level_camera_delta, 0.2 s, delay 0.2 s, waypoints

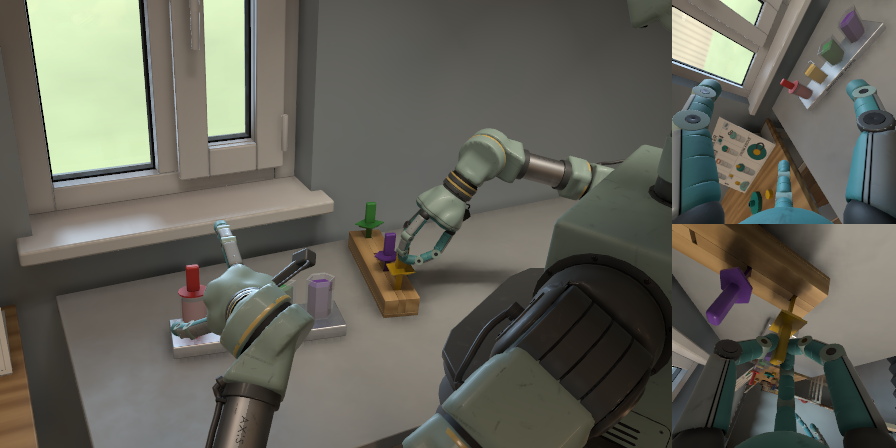R 164 637 1110, -54 83 -12, 23 0 -97, 5, tips 0 -14 145, 5 7 143, -5 7 143. L -114 503 763, -29 37 88, 89 43 11, 142, tips 0 82 147, 71 -41 147, -71 -41 147. Base. Camera 759, 3 46 89, 100 -6 0

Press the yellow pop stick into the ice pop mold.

R470430490499500499538t500536472i467474461m533475461 L500500499500500500500 B500500500
